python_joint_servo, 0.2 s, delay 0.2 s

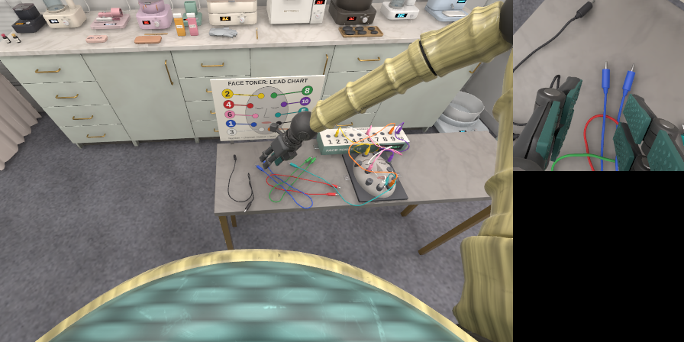R joints 113 26 33 110 90 15 50, 705 -56 102, 18 39 -90, 49 -83 -27, 44. Torso joints 789. Base. Camera 125 -2 809, 60 0 -80, 0 -100 0
arm.servo_j([1.969, 0.449, 0.574, 1.926, 1.572, 0.263, 0.868])
arm.gripper.move(0.044)
torso.move(0.789)
base.move(0.000, 0.000, 0.000)

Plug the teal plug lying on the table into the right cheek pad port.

arm.servo_j([1.920, 0.610, 0.563, 1.927, 1.488, 0.065, 0.567])
